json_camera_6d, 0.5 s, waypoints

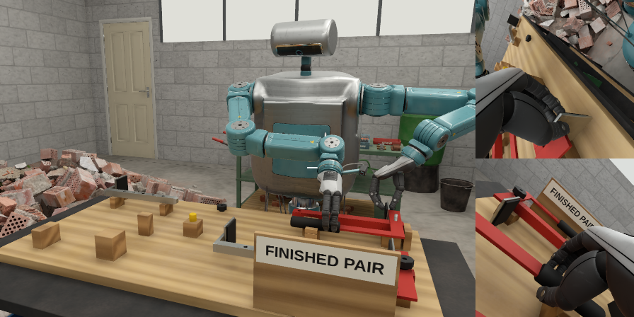R 231 164 900, -6 100 -8, -33 -9 -94, 27, tips 15 26 124, 22 68 126, 4 68 125. L 413 129 1016, -6 100 -7, 94 3 -33, 9, tips 15 -35 124, 21 -59 125, 4 -59 125. Base. Camera 1222, 0 -98 -22
{"right": {"position": [0.231, 0.164, 0.900], "rotation": [0.944, 0.028, -0.329, -0.326, -0.092, -0.941], "gripper": 0.027, "thumb": [0.015, 0.026, 0.124], "index": [0.022, 0.068, 0.126], "middle": [0.004, 0.068, 0.125]}, "left": {"position": [0.413, 0.129, 1.016], "rotation": [0.322, 0.090, 0.942, 0.945, 0.032, -0.326], "gripper": 0.009, "thumb": [0.015, -0.035, 0.124], "index": [0.021, -0.059, 0.125], "middle": [0.004, -0.059, 0.125]}, "base": [0.000, 0.000, 0.000]}

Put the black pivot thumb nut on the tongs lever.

{"right": {"position": [0.231, 0.161, 0.900], "rotation": [0.944, 0.027, -0.329, -0.326, -0.092, -0.941], "gripper": 0.035, "thumb": [0.015, 0.021, 0.125], "index": [0.022, 0.073, 0.125], "middle": [0.004, 0.073, 0.126]}, "left": {"position": [0.413, 0.127, 1.016], "rotation": [0.322, 0.090, 0.942, 0.945, 0.032, -0.326], "gripper": 0.017, "thumb": [0.015, -0.029, 0.124], "index": [0.021, -0.064, 0.125], "middle": [0.004, -0.065, 0.125]}, "base": [0.000, 0.000, 0.000]}
